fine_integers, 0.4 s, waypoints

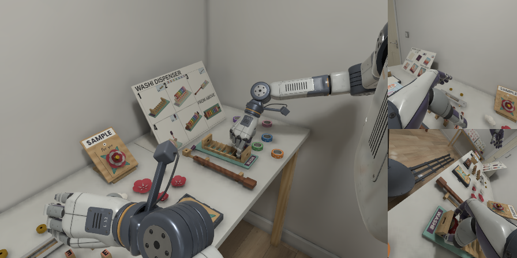R 414 -393 41, 11 -3 -99, 20 98 -1, 26, tips 15 18 124, 15 74 125, 6 44 66, -10 42 59, -22 41 54. L 539 170 254, 61 -50 -61, -77 -57 -30, 96, tips 15 12 123, 21 -106 124, 4 -106 125, -13 -107 122, -28 -104 102. Base. Camera 221 396 597, 39 -78 -50, -90 -43 -3
41432,-39347,4071,2964,30097,-297,2558,1529,1826,12418,1473,7352,12524,637,4416,6647,-1000,4165,5905,-2189,4077,5353,53933,17045,25411,23235,-13943,13167,9600,1505,1196,12310,2111,-10565,12424,398,-10618,12530,-1256,-10690,12154,-2815,-10437,10222,0,0,0

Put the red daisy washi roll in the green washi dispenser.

41401,-39452,4023,2961,30088,-303,2945,1547,1426,12421,1533,7693,12550,637,4428,6709,-1000,4164,5908,-2161,4079,5342,53945,17043,25397,23234,-13944,13164,9600,1503,1195,12310,2112,-10562,12425,398,-10616,12531,-1257,-10692,12153,-2816,-10435,10223,-1,-1,0
